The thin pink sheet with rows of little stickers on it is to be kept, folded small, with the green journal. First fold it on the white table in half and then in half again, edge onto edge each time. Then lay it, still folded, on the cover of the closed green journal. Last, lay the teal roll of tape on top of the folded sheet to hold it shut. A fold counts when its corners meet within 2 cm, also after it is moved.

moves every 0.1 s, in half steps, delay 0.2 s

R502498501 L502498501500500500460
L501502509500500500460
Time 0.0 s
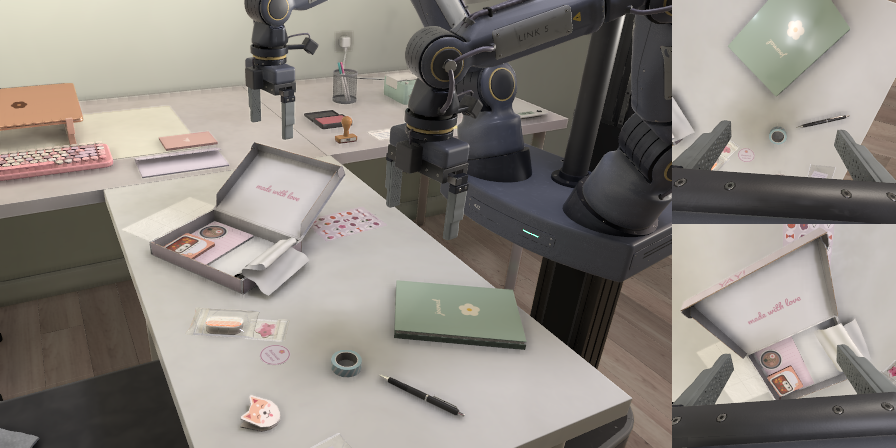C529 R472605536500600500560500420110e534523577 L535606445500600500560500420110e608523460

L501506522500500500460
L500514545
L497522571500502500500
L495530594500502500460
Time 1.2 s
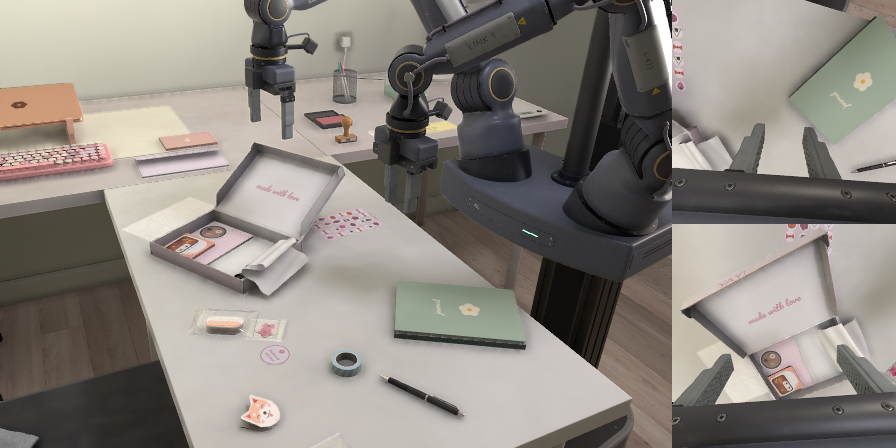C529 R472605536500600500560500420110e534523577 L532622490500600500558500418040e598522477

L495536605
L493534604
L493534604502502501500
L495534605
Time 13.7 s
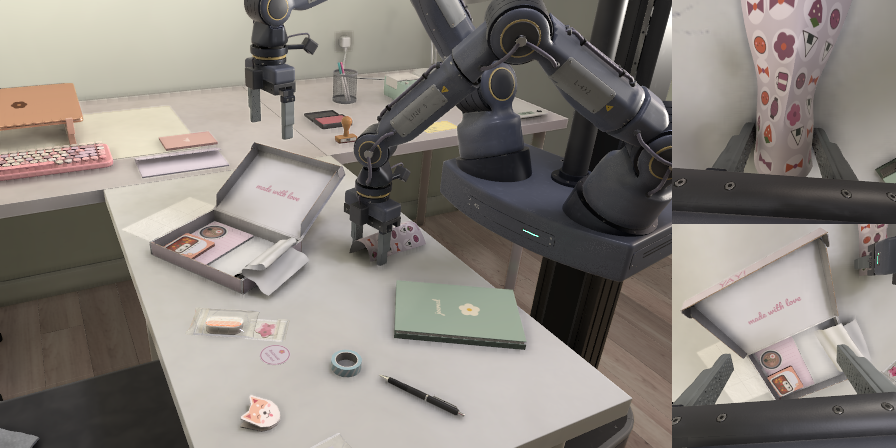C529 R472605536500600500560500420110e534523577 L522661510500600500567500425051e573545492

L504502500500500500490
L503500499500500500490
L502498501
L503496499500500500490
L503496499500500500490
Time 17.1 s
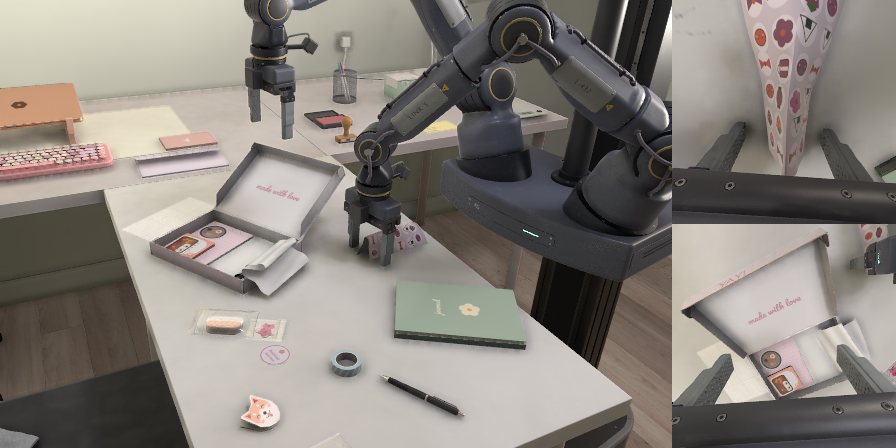C529 R472605536500600500560500420110e534523577 L522660510500600500566500425094e573544492

L502498501
hold
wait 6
L514498509
L528498523500498500500
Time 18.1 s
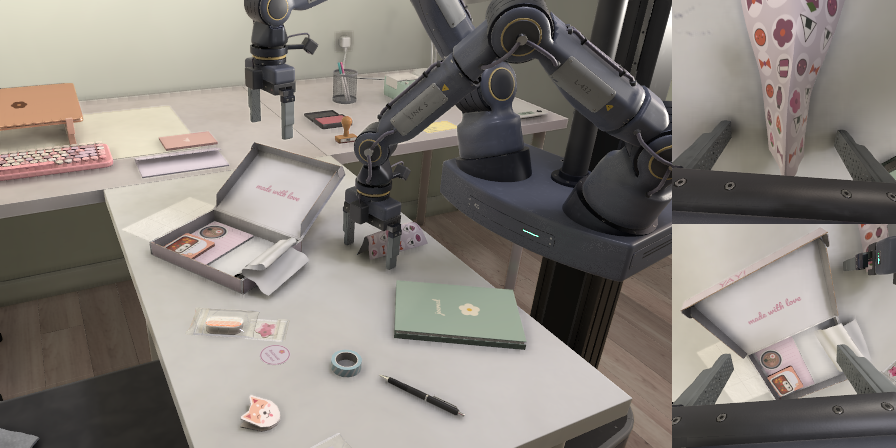C529 R472605536500600500560500420110e534523577 L522660510500600500566500425110e573544492

L548498543
L562498557500496500500
L569498562500496500500
L564500558500496500460e518480537
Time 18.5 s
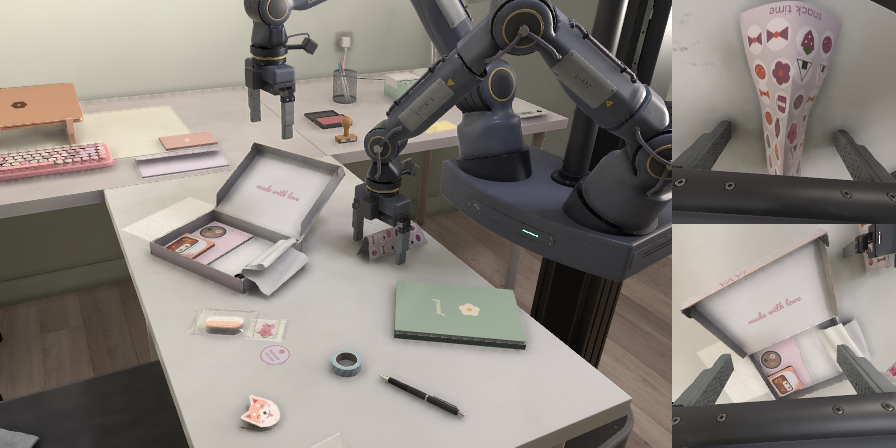C529 R472605536500600500560500420110e534522577 L531660518500600500568500426110e576540498

L547504541500498500460
L528506523500498500460
hold
L506502502500500500460
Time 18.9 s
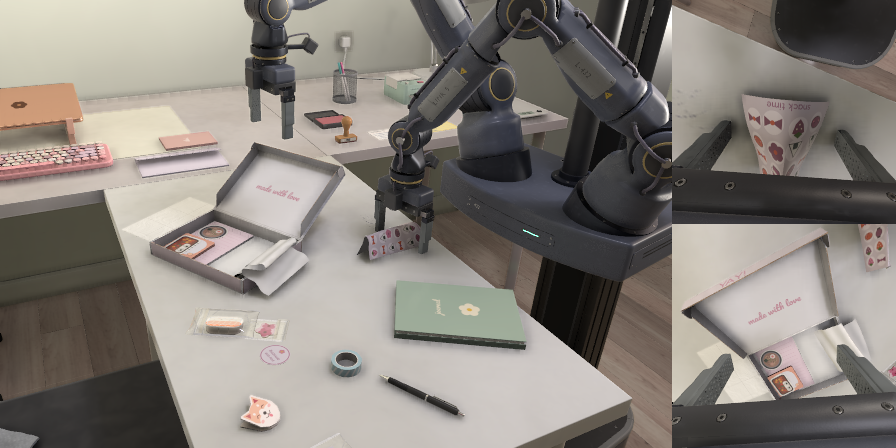C529 R472605536500600500560500420110e534523577 L540661526500600500569500428101e579538504

L503502499500500500460
L503502499500500500490
L503502499500500500490
L503502499500500500490
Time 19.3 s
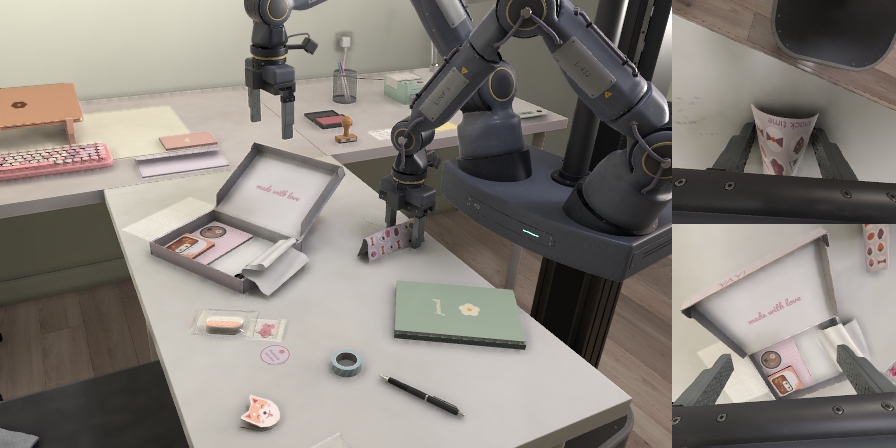C529 R472605536500600500560500420110e534523577 L540661527500600500569500428048e579537505

L503502497500500500490
L503502497500500500490
L503502497500500500490
L502500501500502500490
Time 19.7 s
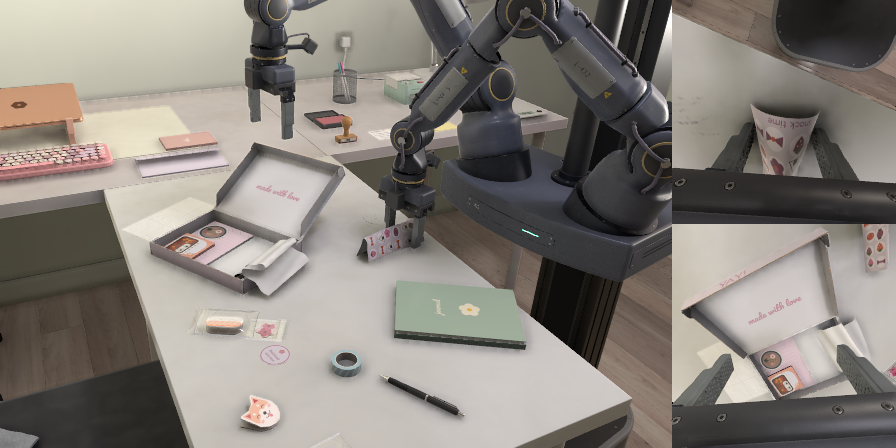C529 R472605536500600500560500420110e534523577 L541661527500600500570500428051e579537504

L502498501500502500490
L502496501500500500490
L503496499500500500490
L503498499500500500490
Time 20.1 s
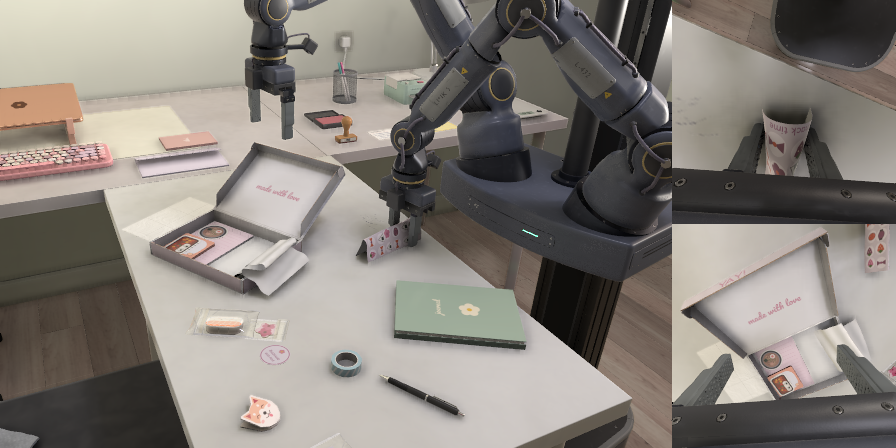C529 R471605536500600500560500420110e534523577 L541661527500600500569500428038e579537504

L502498501500500500490
L500498500499500502490
L500498500499500502490
L503498499500500500491
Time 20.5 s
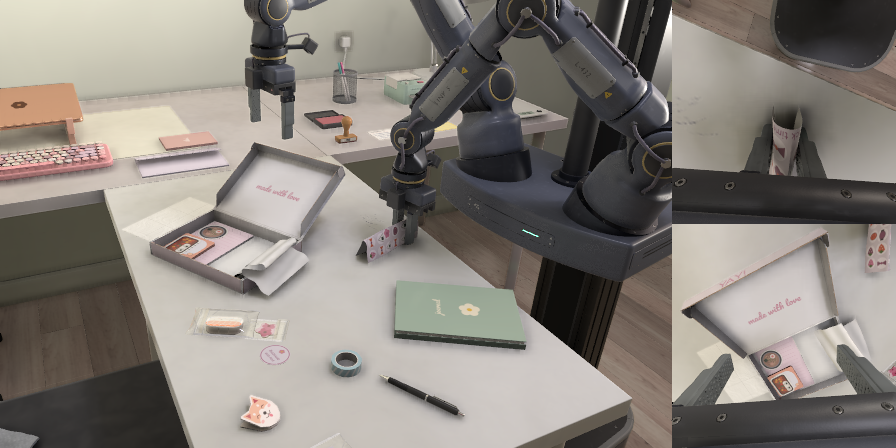C529 R472605536500600500560500420110e534523577 L541661527500600500569500428018e579537504

L503498499500500500494
hold
L502500501
L502498501500500500540
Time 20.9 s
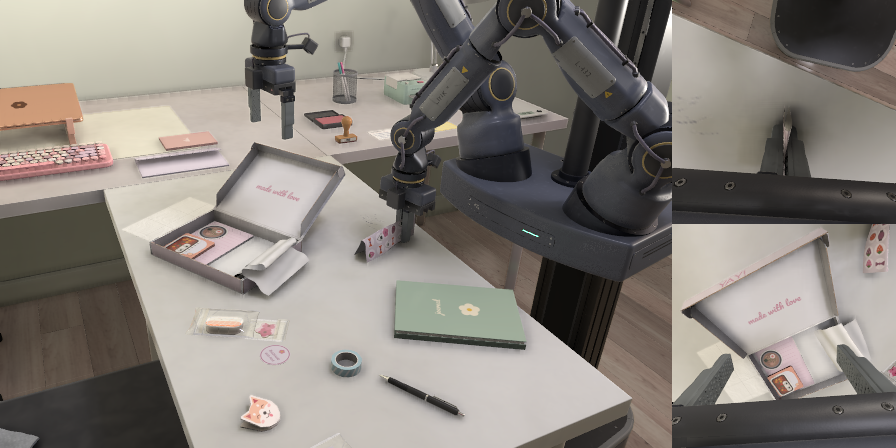C529 R472605536500600500560500420110e534523577 L540660527500600500569500428002e579537504

L502498501500500500540
L502496501500500500540
L503498499500500500540
L503498499500500500540
L503498499502500501540
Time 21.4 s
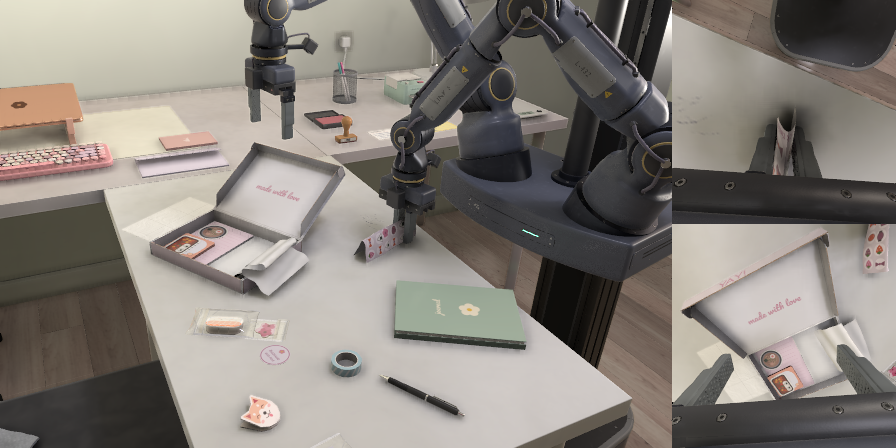C529 R472605536500600500560500420110e534523577 L540660527500600500569500428030e579537505

L502498501
hold
hold
hold
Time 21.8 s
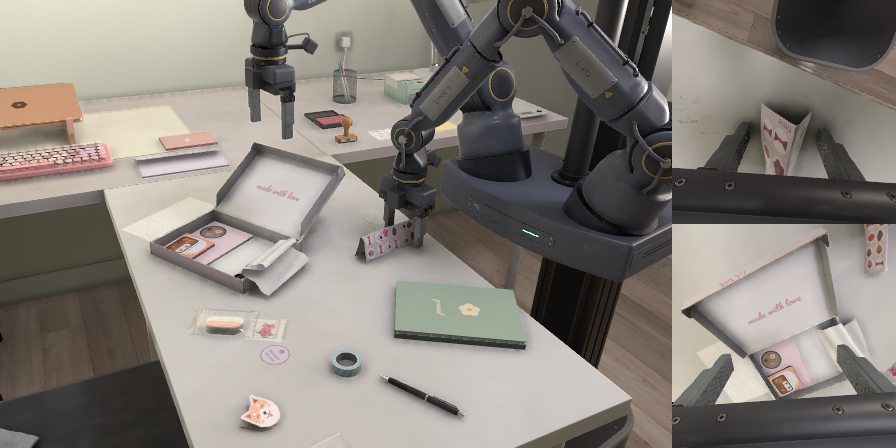C529 R472605536500600500560500420110e534523577 L540660527500600500569500428070e579537504

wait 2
L495492492
L485484482
L471474468
L463468461500500500460
L465470463500500500460
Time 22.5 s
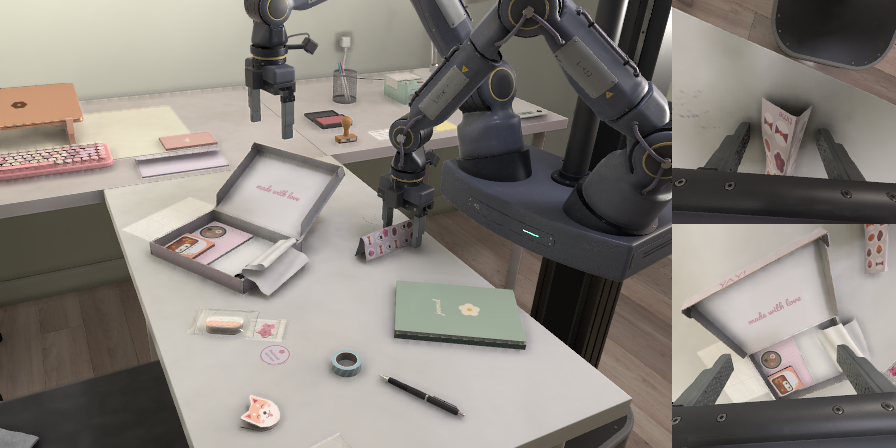C529 R472605536500600500560500420110e534523577 L538658525500600500569500428070e579536501

L477478476498500499460
L490488488
L498494495499500502460
L503498499499500502460
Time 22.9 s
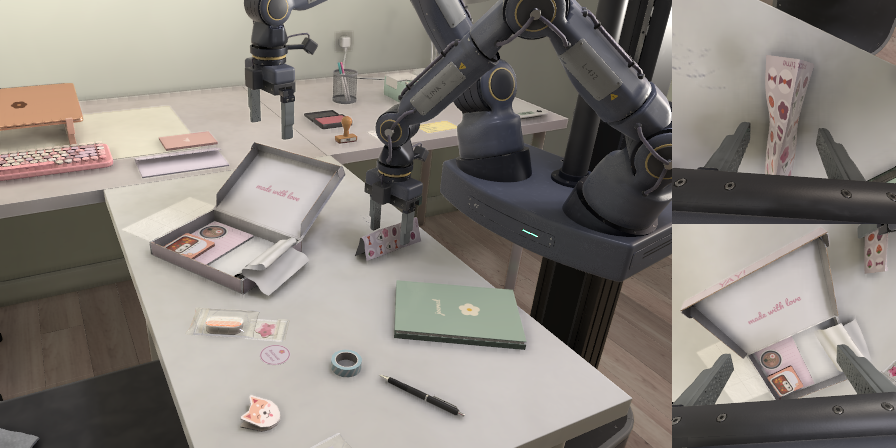C529 R472605536500600500560500420110e534523577 L532653518501600500569499428056e580536497

L502500501500500500465
L502500501
hold
hold
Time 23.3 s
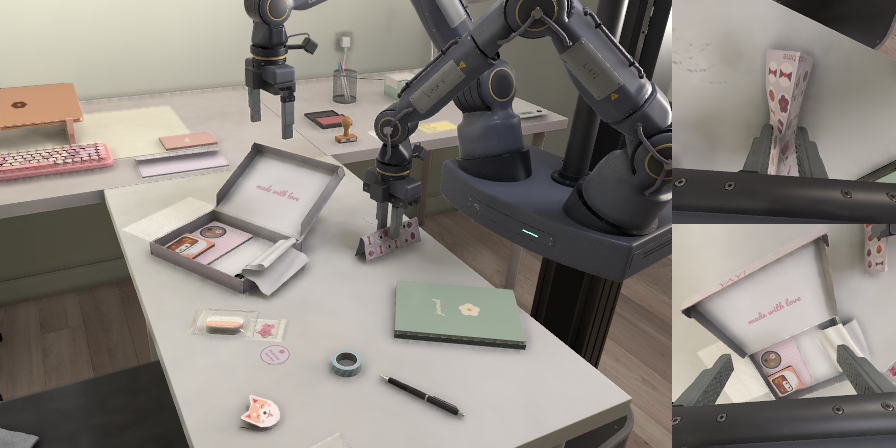C529 R472605536500600500560500420110e534523577 L531653518500600500569500428009e579536497

hold
hold
L502498501501500503500
L503498499504500506500
L505498498509500510500
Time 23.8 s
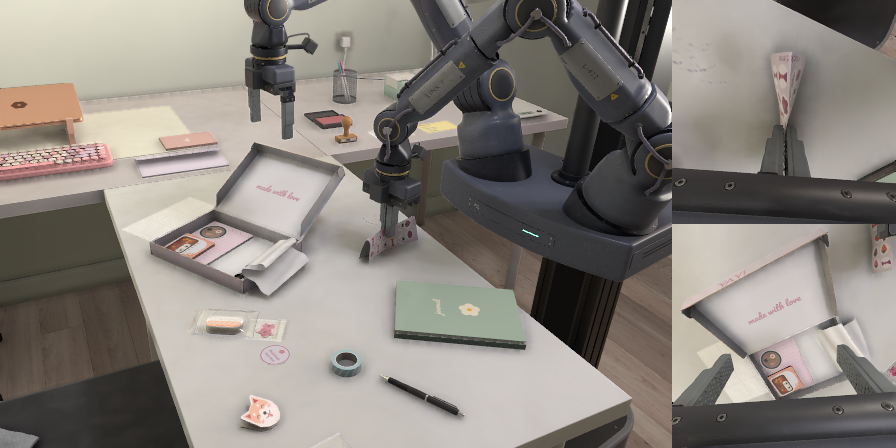C529 R472605536500600500560500420110e534523577 L531653518500600500569500428002e580536497

L506498496519500518500
L506498496527500525500
L507498494533500531500
L508500495536500535500
